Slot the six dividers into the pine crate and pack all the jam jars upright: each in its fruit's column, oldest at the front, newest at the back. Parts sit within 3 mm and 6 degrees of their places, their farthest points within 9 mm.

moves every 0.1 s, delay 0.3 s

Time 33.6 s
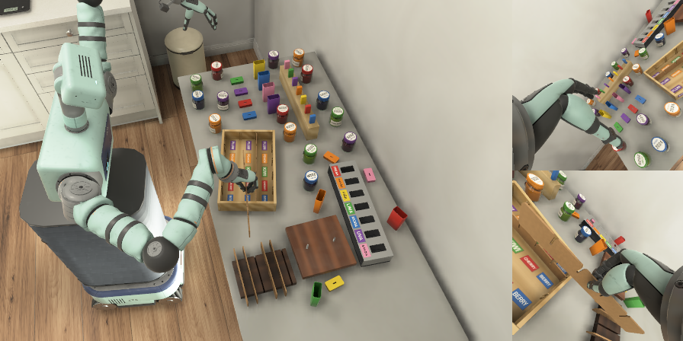C556 R493784434500600496599501513000t513533604i517544605m504544606e446750364 L451727552500600500401500489081t513510603i518411604m503410605e359706567

R489501551500503500500
R491511546500503500500
R492522539500503500500
R494528523500503500500
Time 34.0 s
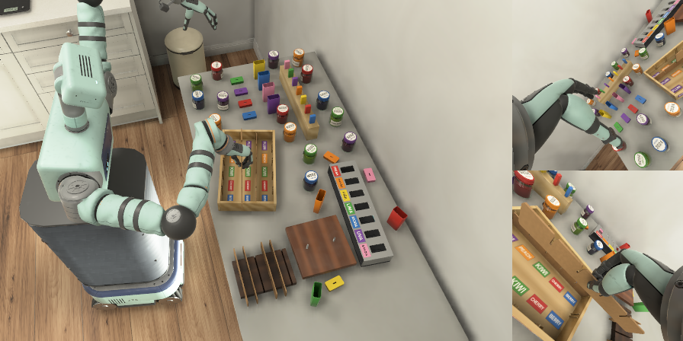C556 R488785457500600495600500508000t513533604i517544605m504544606e453746386 L451727552500600500401500489081t513510603i518411604m503410605e359706567

R497527508500502499500
R499515501
R499503499
hold
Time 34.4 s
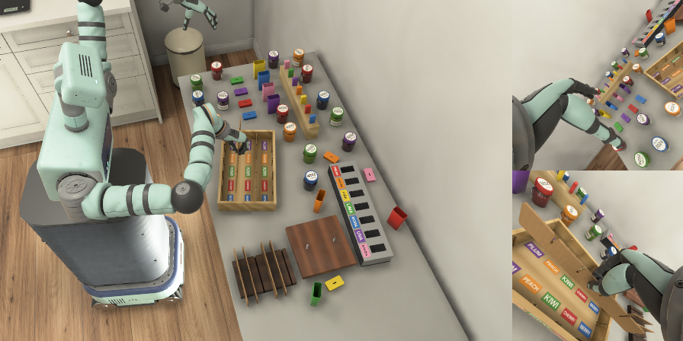C556 R485795472500600494600500503000t513533604i517544605m504544606e454751398 L451728553500600500401500489081t513510603i518411604m503410605e359706567

hold
R499499499
hold
R499499497
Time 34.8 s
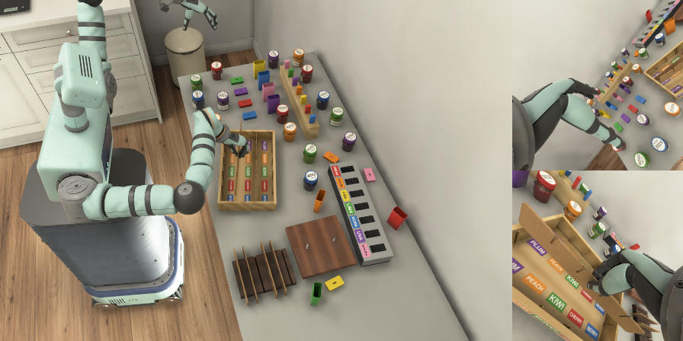C556 R485798472500600494600500503000t513533604i517544605m504544606e454751399 L451727552500600500401500489081t513510603i518411604m503410605e359706567

hold
hold
Rt502515494i500492497m500493496
hold
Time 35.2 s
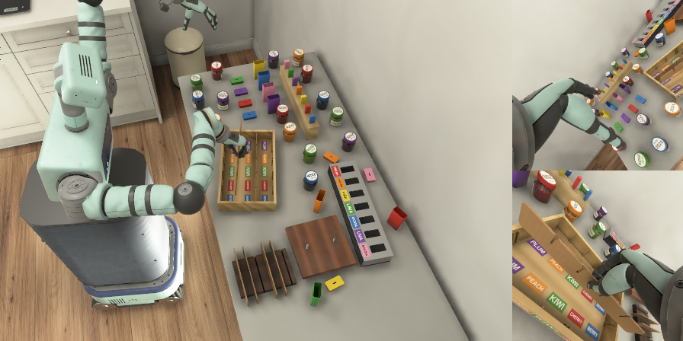C556 R485798472500600494600500503000t513533604i517544605m504544606e454752398 L451727552500600500401500489081t513510603i518411604m503410605e359706567

hold
R500498499499498499500
R500499499498497499500
R500505499498498499500
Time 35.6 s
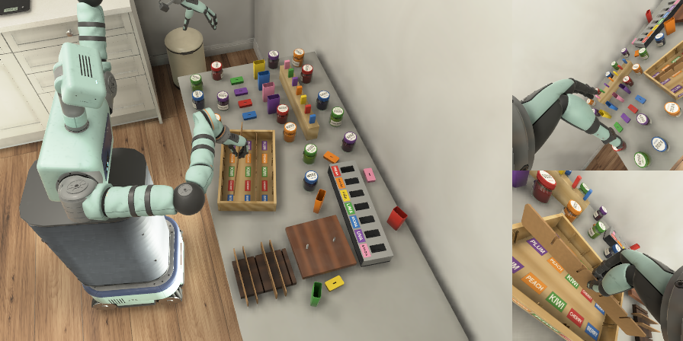C556 R485798472500600494600500503000t514534604i518545605m504544605e454752398 L451727552500600500401500489081t513510603i518411604m503410605e359706567

R499510499
R499511499
R499510499
R499508499
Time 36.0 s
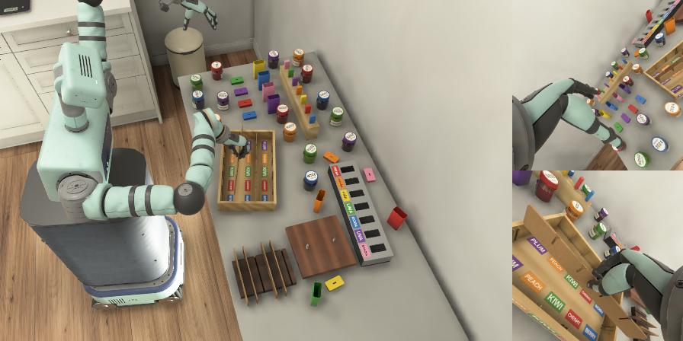C556 R485800471502600492600499506000t514534604i519545605m504544605e455753399 L451727552500600500401500489081t513510603i518411604m503410605e359706567

R499505500
R499502501
R499500501
R499501499502500500500
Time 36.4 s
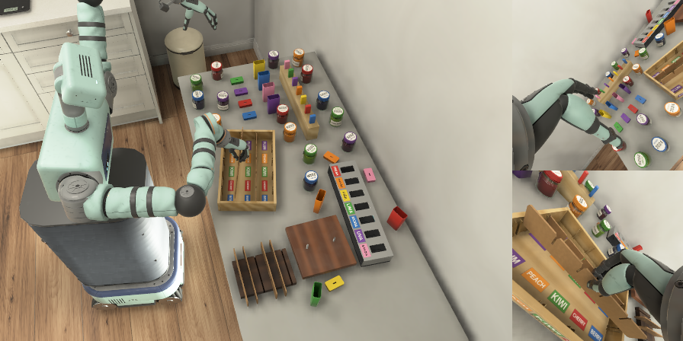C556 R486804472502600492600499506000t514534604i519545605m504544605e455756399 L451727552500600500401500489081t513510603i518411604m503410605e359706567

R499502498503500500500
R499503498503500500500
R499504498503500500500
R498505498
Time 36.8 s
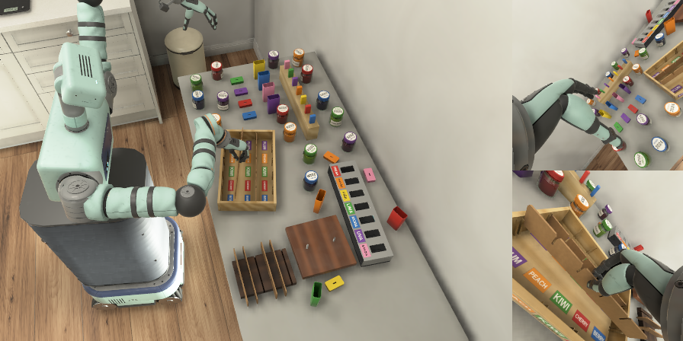C556 R485806472502600493600499506000t514534604i519545605m504544605e455757398 L451727552500600500401500489081t513510603i518411604m503410605e359706567

R498506499501500500500
R499504499
hold
hold
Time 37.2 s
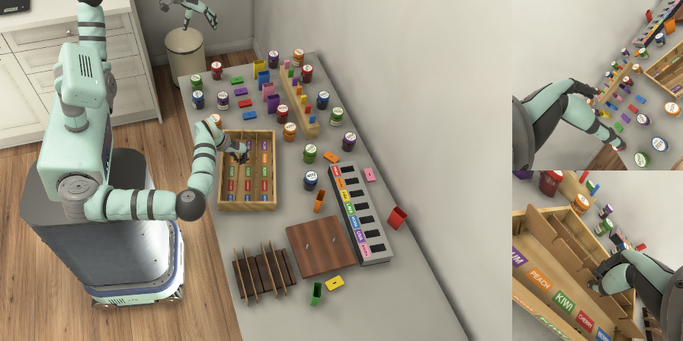C556 R485808472502600497600498506000t514534604i519545605m504544605e455759397 L451727552500600500401500489081t513510603i518411604m503410605e359706567

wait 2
Rt501514494m499494497
hold
R499498499
Rm501495498
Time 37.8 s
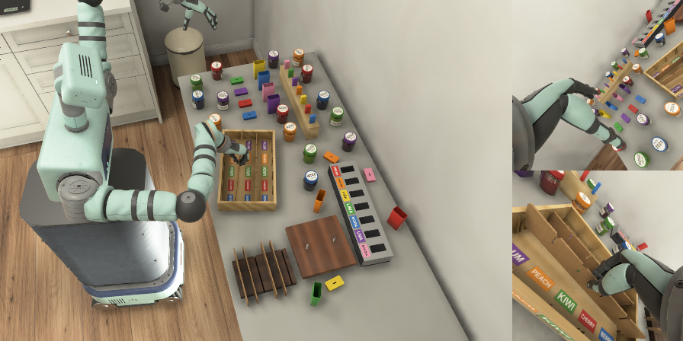C556 R485809472502600497600499506000t514534604i519545605m504544605e455760397 L451727552500600500401500489081t513510603i518411604m503410605e359706567

R499498499
hold
R499495499
R499490499
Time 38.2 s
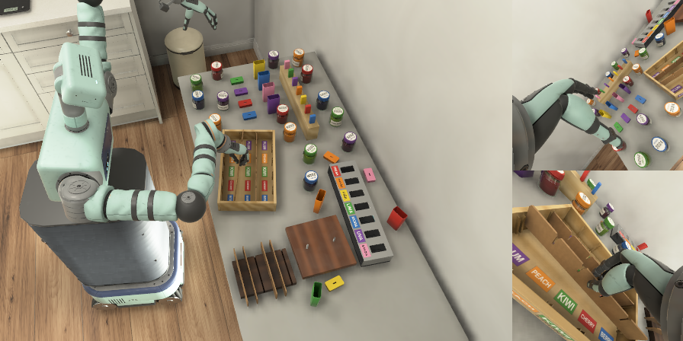C556 R485809472502600497600499506000t514534604i519545605m503544606e455760397 L451727552500600500401500489081t513510603i518411604m503410605e359706567

R499486499
R498484499
R499481499
R499479499
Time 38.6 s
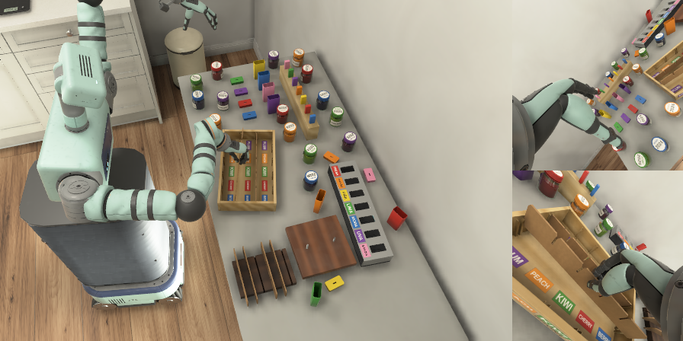C556 R485806472502600497600499506000t514534604i519545605m504544606e455758397 L451727552500600500401500489081t513510603i518411604m503410605e359706567

R499482499
R499490499
Rt500513495m500494497
hold
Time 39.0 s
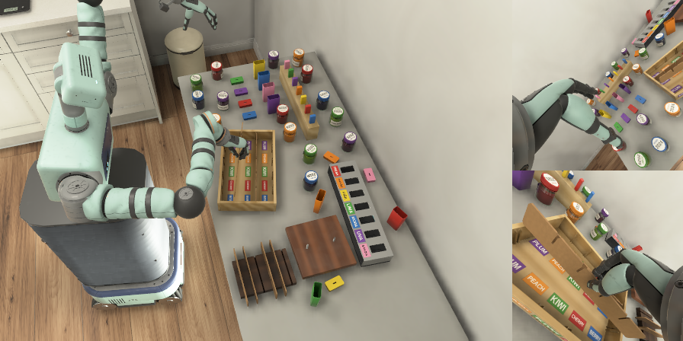C556 R485798472502600497600499506000t514534604i519545605m504544606e454753397 L451727552500600500401500489081t513510603i518411604m503410605e359706567

hold
R498498499498497494500
R497499499496494490500
R497504499497496493500
R498510498
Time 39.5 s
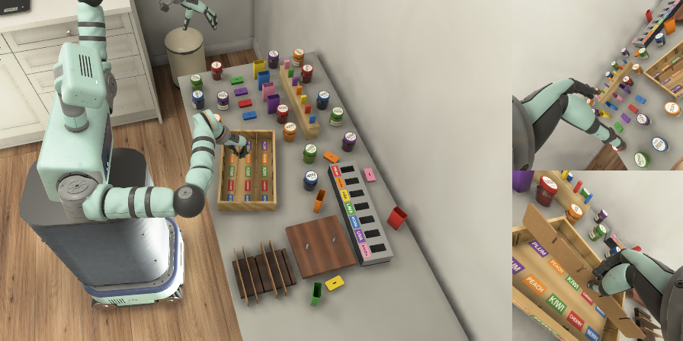C556 R485798472505600496600495508000t514534604i519545605m503544606e454752397 L451727552500600500401500489081t513510603i518411604m503410605e359706567

R500512498
R500510499
R499507500
R498505500
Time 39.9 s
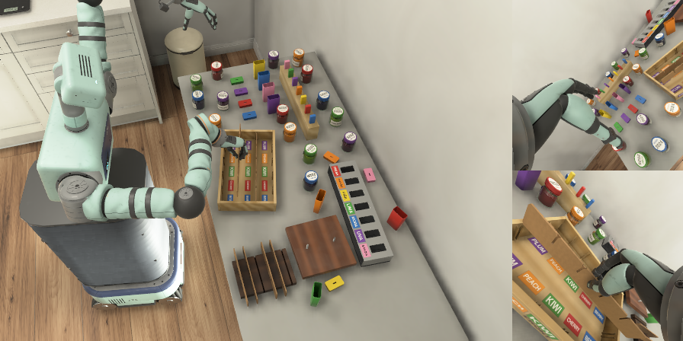C556 R485802471512599493599489511000t514534604i519545605m503544606e455755397 L451727552500600500401500489081t513510603i518411604m503410605e359706567

R499503500
R499501500
R499501499502499500500
R499502499503499500500
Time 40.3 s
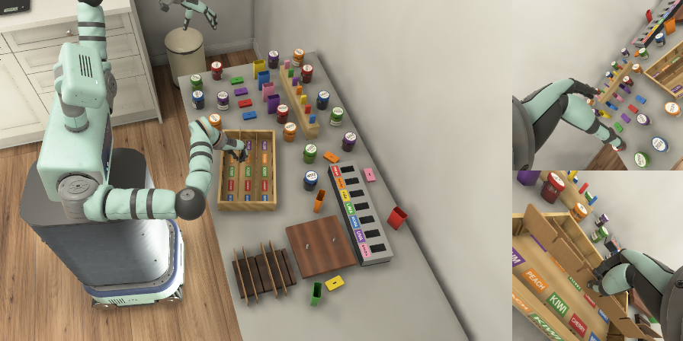C556 R485805472511599493599489511000t514534604i519545605m503544606e455757397 L451727552500600500401500489081t513510603i518411604m503410605e359706567

R499502498503500500500
R499503498503500500500
R499506499502500500500
R499507499
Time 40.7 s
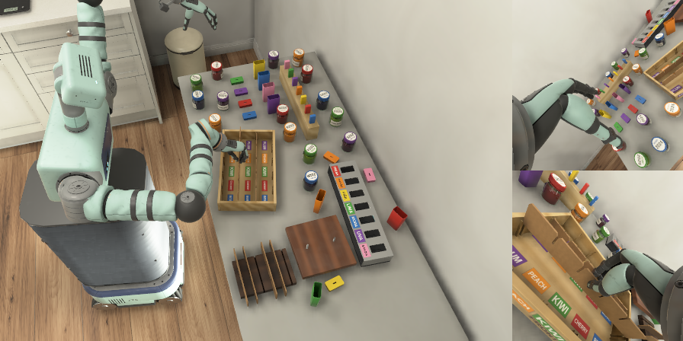C556 R485806472511599497599489512000t513534604i519545605m503544606e455759396 L451727552500600500401500489081t513510603i518411604m503410605e359706567

hold
hold
hold
R498504499t501517492i498488494m500492495
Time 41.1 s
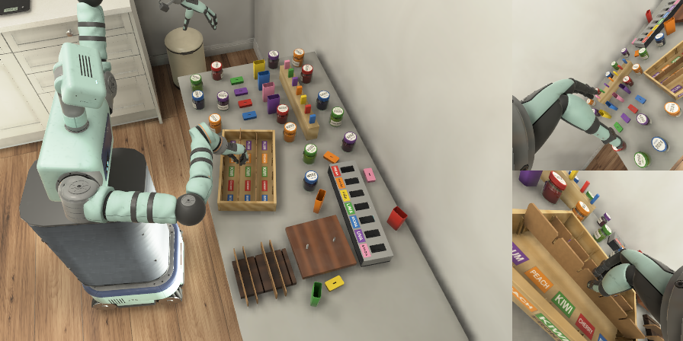C556 R485809472511599498599489511000t513534604i519545605m503544606e455761395 L451727552500600500401500489081t513510603i518411604m503410605e359706567

R498509499t503529484i497480489m501488493
R499510499t505535477i497475485m501486491
R499510499t506535476i498475484
R499509499t505535476i497474484m502486491
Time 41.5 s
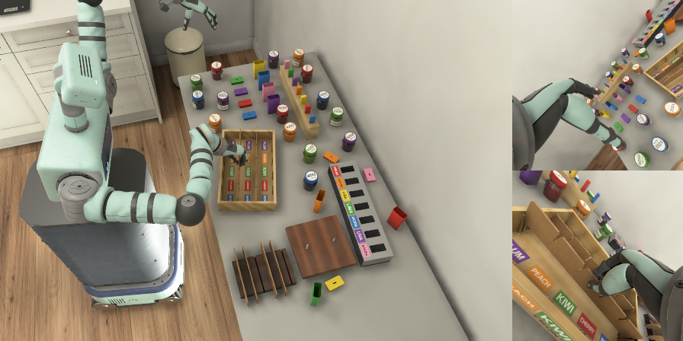C556 R485811472511599498599489511000t513534604i518544605m502543605e454762395 L451727552500600500401500489081t513510603i518411604m503410605e359706567

R499508499m501485491
R499504499t505535477
R499501499
hold
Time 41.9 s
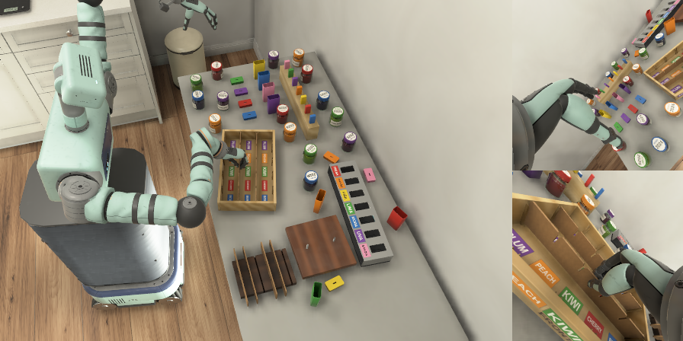C556 R485816472511599498599489512000t514535603i518544605m504543605e454765395 L451727552500600500401500489081t513510603i518411604m503410605e359706567

hold
R499500498
R499499498
hold
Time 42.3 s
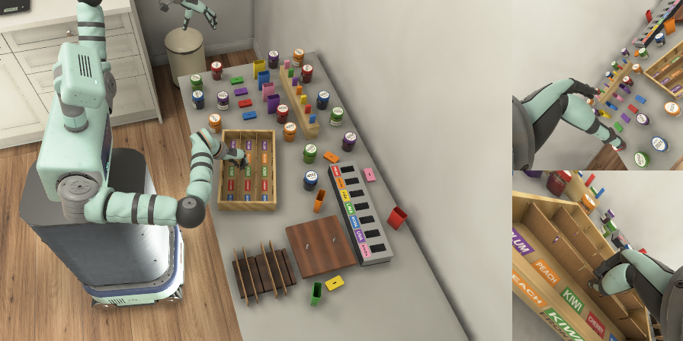C556 R485816472511599498599489512000t514535603i518544605m503543605e454765395 L451727552500600500401500489081t513510603i518411604m503410605e359706567

hold
Rt503527485i498480489m502489494
R499499499t501510496i499493497m501496498
Rt500499500i500501500m501500500
Rm501501500
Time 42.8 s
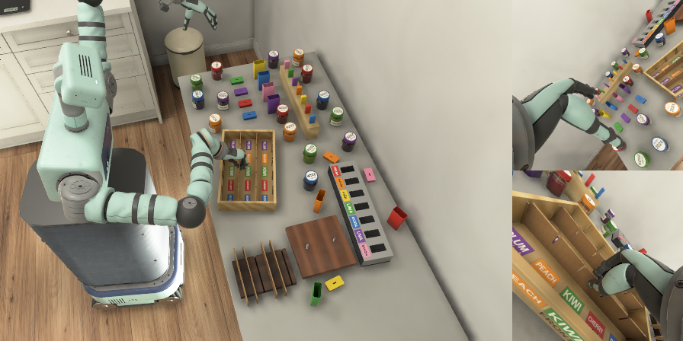C556 R485816472511599498599489512000t514535603i518544605m503543605e454765395 L451727552500600500401500489081t513510603i518411604m503410605e359706567

Rt500499500i500502500m500502500
Rt500499500i500502500m500503500
Rt500495500i500506500m500507500
Rt500488500i500511499m501512499
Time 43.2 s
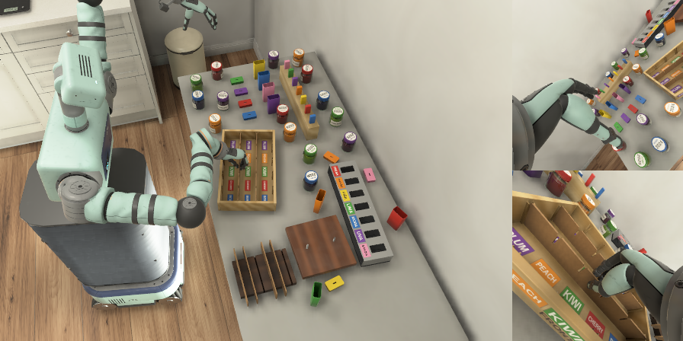C556 R485816472511599498599489512000t513533604i518546605m502545606e454765395 L451727552500600500401500489081t513510603i518411604m503410605e359706567

Ri500508500m501509500
Rt499494501
hold
hold
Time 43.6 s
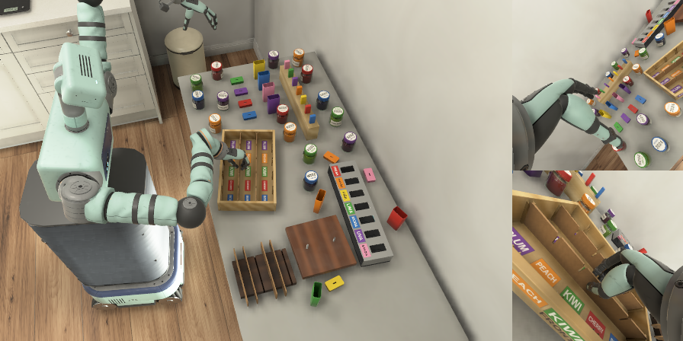C556 R485816472511599498599489511015t513526604i518554605m503554605e454765395 L451727552500600500401500489081t513510603i518411604m503410605e359706567

R499497499
R499490499
R499480498
R500468497
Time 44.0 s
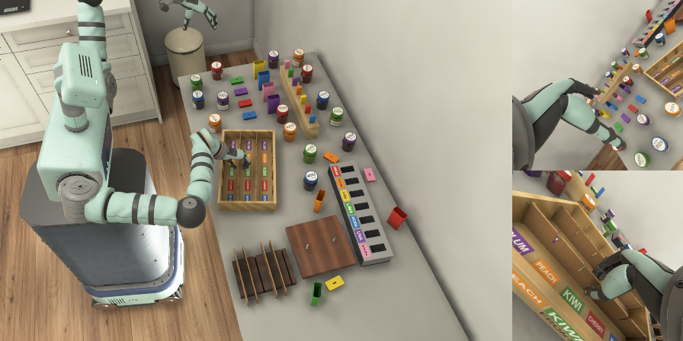C556 R485816472511599498599489512022t512522605i518557605m503556605e454765395 L451727552500600500401500489081t513510603i518411604m503410605e359706567

R501460493500499500500
R505459481500498501500
R510465467500498502500
R513478457500498502500
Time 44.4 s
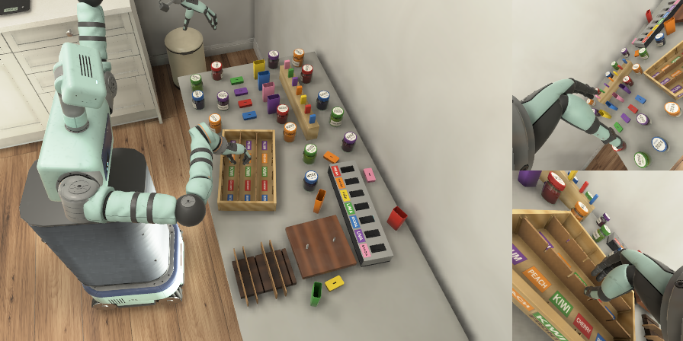C556 R486803471511599499599489512022t512522605i518556605m503556606e454758393 L451727552500600500401500489081t513510603i518411604m503410605e359706567

R515490451500497502500
R516496449
R516498449500498501500
R516499450500498501500
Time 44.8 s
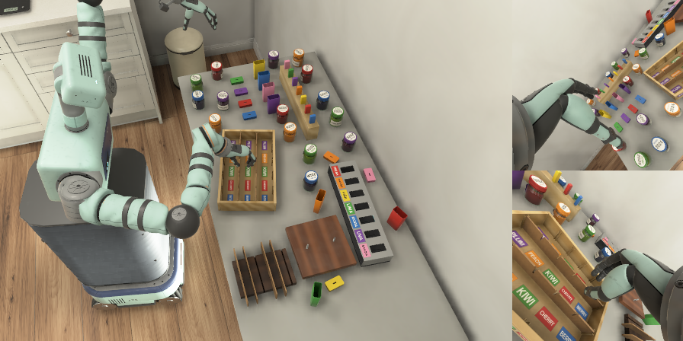C556 R492793453508600499598492516022t512522605i518556605m503556606e451753376 L451727552500600500401500489081t513510603i518411604m503410605e359706567

R516499450500498501500
R516499449500498502500
R516499449500498502500
R516499450500498501500
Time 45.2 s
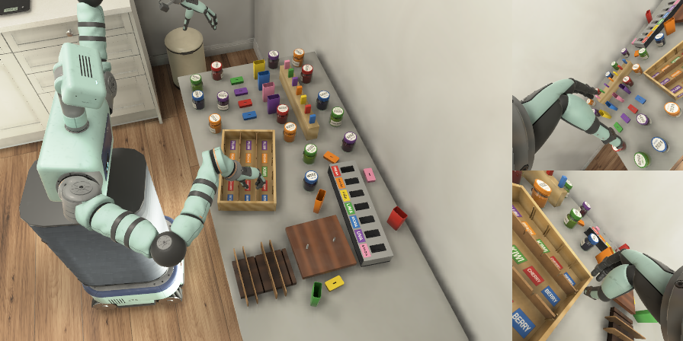C556 R500793431507600500598493519022t512522605i518556605m503556606e443755358 L451727552500600500401500489081t513510603i518411604m503410605e359706567

R516499450500498501500
R516498450500498501500
R516499450499498501500
R515500450499497501500
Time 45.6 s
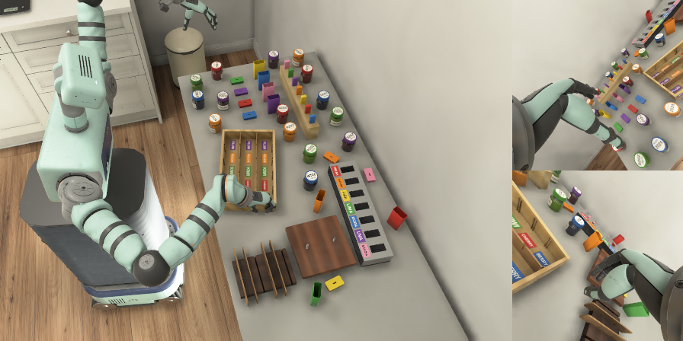C556 R508793409504600500597496522022t512522605i518556605m503556606e434755347 L451727552500600500401500489081t513510603i518411604m503410605e359706567

R515504451500497501500
R514516457500498501500
R511528466500498501500
R506530480
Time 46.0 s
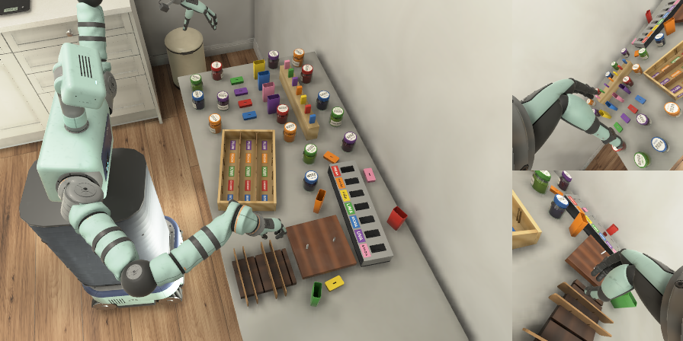C556 R515794387502600500596498526022t512522605i518556605m503556606e429756342 L451727552500600500401500489081t513510603i518411604m503410605e359706567

R501527491499499501500
R499515498
R499504500
hold
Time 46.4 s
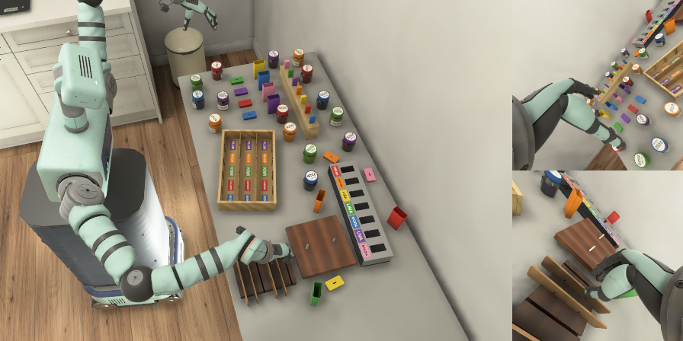C556 R519807377500600500596500529022t512522605i518556605m503556606e429762341 L451727552500600500401500489081t513510603i518411604m503410605e359706567

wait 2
R499498501
R499502501t500506500i500495500m500494500
R499510500
R499514500t500506500i500495500m500494500
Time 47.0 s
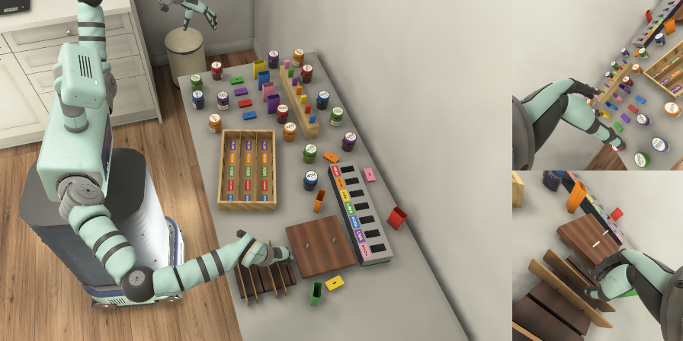C556 R519809377500600500596500529022t512522605i518556605m503556606e429763342 L451727552500600500401500489081t513510603i518411604m503410605e359706567

R499514500t500506500i500495500m500494500
R499510501t500505500i500495500m500494500
Rt500506500i500495500m500494500
R499499500t500506500i500495500m500494500
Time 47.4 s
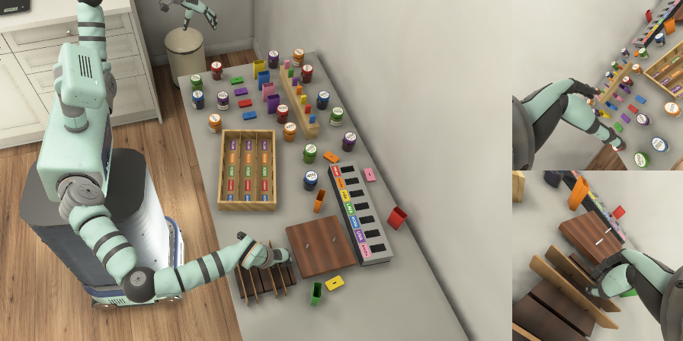C556 R519814377500600500596500529011t513528605i518551605m503550606e429765342 L451727552500600500401500489081t513510603i518411604m503410605e359706567

Rt500503500i500494500m500498500e501497501
Rt500505498i500498499m500497498
Rt501511496i499495497m501495497
Rt502517493i499492496m501493496
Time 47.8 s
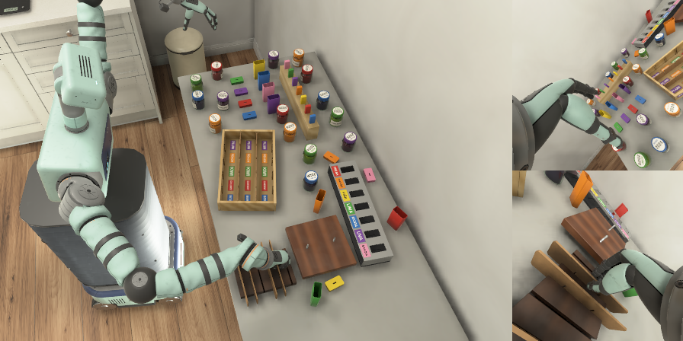C556 R519816377500600500596500529000t513533605i518546606m503545607e429765342 L451727552500600500401500489081t513510603i518411604m503410605e359706567

Rt502518493i499491496
Rm500492496
hold
R499494500
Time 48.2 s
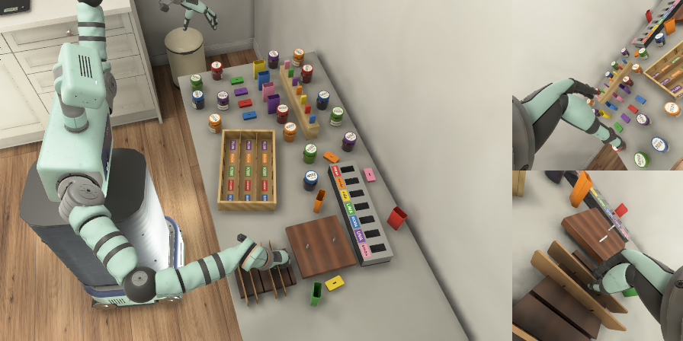C556 R519816377500600500596500529000t513534605i518545605m504545606e429765342 L451727552500600500401500489081t513510603i518411604m503410605e359706567

R499488500
R499481500
R499474501
R498465500500499499500
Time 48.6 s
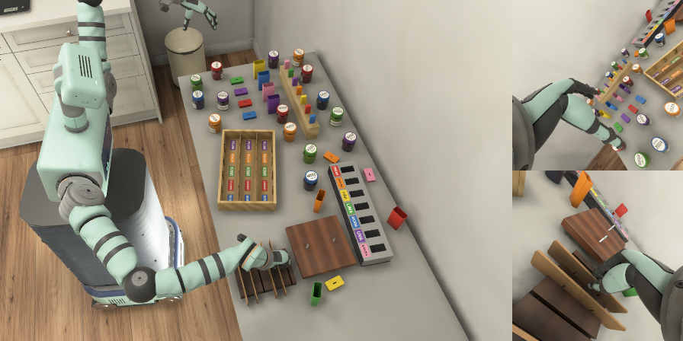C556 R519815377500600500596500529000t512534605i518545605m503545606e429764342 L451727552500600500401500489081t513510603i518411604m503410605e359706567

R498454500500496499500
R497450507500492500500
R496453517500488500500
R493465530499486499500
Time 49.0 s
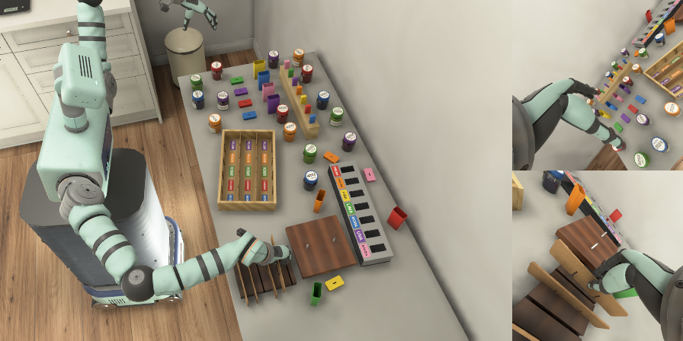C556 R519802377501600500595500530000t513534605i517545605m503544606e429758341 L451727552500600500401500489081t513510603i518411604m503410605e359706567

R490481543499486499500
R488493550500486499500
R488497552500486499500
R488499552500486500500
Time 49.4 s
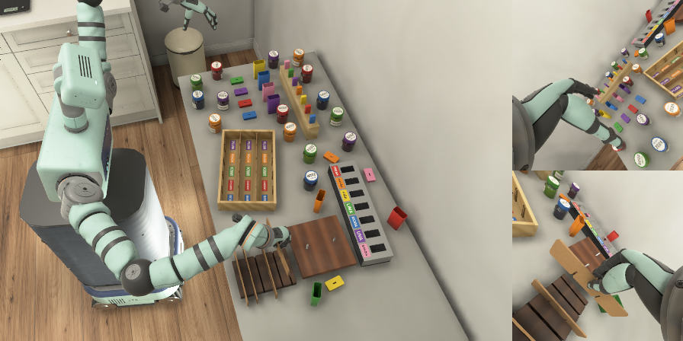C556 R517785387502600499588499547000t513534605i517545605m503544606e432754344 L451727552500600500401500489081t513510603i518411604m503410605e359706567

R488499552500486500500
R488498552499486499500
R488498552499486499500e517501523
R488499552500485499500e517501525
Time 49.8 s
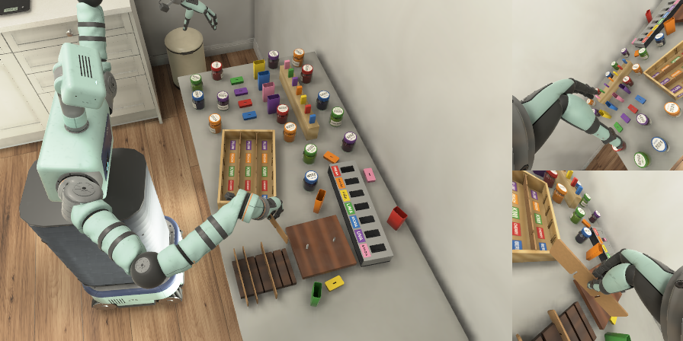C556 R512784410503600499576499565000t513534605i517545605m503544606e438755351 L451727552500600500401500489081t513510603i518411604m503410605e359706567

R488498552500486499500
R488499551500486499500
R488498551500486499500
R488498551500486499500
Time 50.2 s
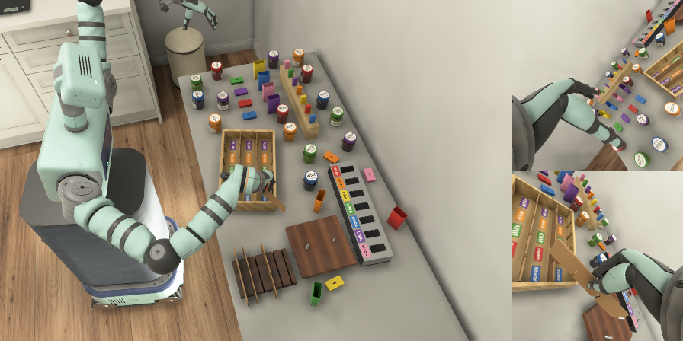C556 R506784433504600498560499580000t513534605i517545605m503544606e445756362 L451727552500600500401500489081t513510603i518411604m503410605e359706567

R488498551500486499500
R488498551500486499500
R488499551500486499500
R488499550500486499500
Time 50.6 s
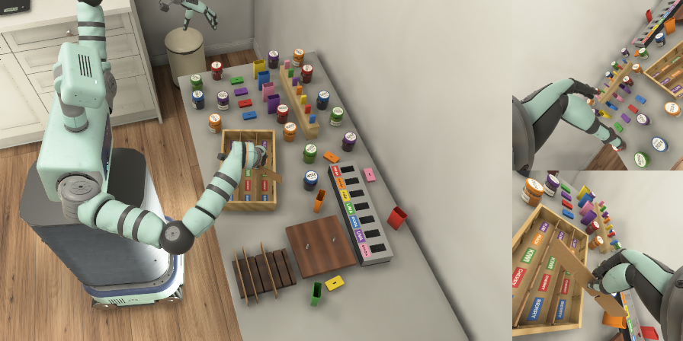C556 R501784456506600498541499591000t513534605i517545605m503544606e452757378 L451727552500600500401500489081t513510603i518411604m503410605e359706567

R488499550500486499500
R488506547500486499500t501517493
R490519541500486498500
R493528528500488499500
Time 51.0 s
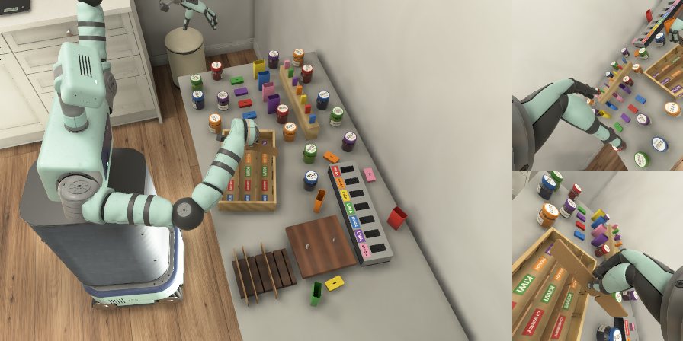C556 R496784479507600499521500598000t513534605i517545605m503544606e455757397 L451727552500600500401500489081t513510603i518411604m503410605e359706567

R496529512500491499500
R498521502501495499500
R498509499
hold
